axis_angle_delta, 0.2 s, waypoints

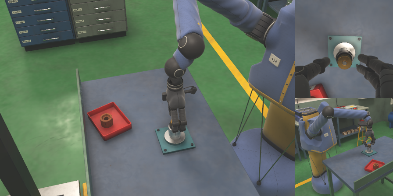R 792 -33 976, -1 0 -100, 40 92 0, 70, tips 0 -47 176, 15 45 178, -15 45 178. Base. Camera 1359 667 1886, -40 -64 -66, -82 57 -5

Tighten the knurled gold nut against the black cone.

position: 0.0 0.1 0.2; rotation: 0.58 -0.78 0.22 0.1; gripper: 7.0; thumb: 0.0 0.0 0.0; index: 0.0 0.0 0.0; middle: 0.0 0.0 0.0
